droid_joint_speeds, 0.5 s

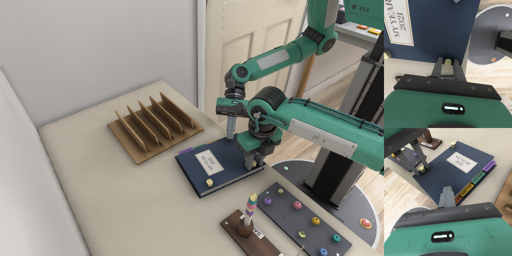R joints -29 1 13 113 58 -55 111, 386 -231 40, 65 52 -56, 62 -78 0, 0. L joints 40 3 -81 87 40 -90 153, 415 -108 41, 0 0 -100, -96 28 0, 27. Torso joints 768. Base. Camera 851 152 617, -46 -58 -67, -77 64 -2

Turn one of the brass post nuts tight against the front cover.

[0.00, 0.00, 0.00, 0.00, 0.00, 0.00, 0.00, 1.00, 0.00, 0.00, 0.00, 0.00, 0.00, 0.00, 0.01, 0.87, 0.000, 0.000, 0.000, 0.000]
